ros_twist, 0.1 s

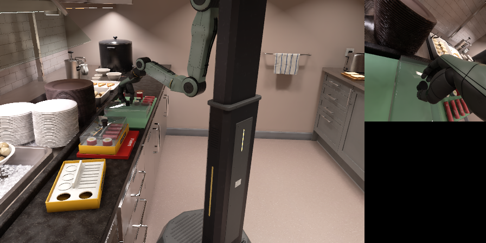R 574 113 982, 0 -1 -100, 98 22 0, 38, tips 20 27 149, 30 84 150, 8 84 150, -13 50 75. Base. Camera -826 1032 1510, 66 -65 -37, -70 -72 2

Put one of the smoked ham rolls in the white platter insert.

twist: {linear: {x: 0.000, y: 0.000, z: 0.000}, angular: {x: 0.00, y: 0.00, z: 0.00}}
gripper: {position: 0.036}
thumb: {thumb_x: 0.000, thumb_y: 0.000, thumb_z: 0.000}
index: {index_x: 0.000, index_y: 0.000, index_z: 0.000}
middle: {middle_x: 0.000, middle_y: 0.000, middle_z: 0.000}
ring: {ring_x: 0.000, ring_y: -0.013, ring_z: 0.015}
cmd_vel: {linear: {x: 0.000, y: 0.000}, angular: {z: 0.00}}
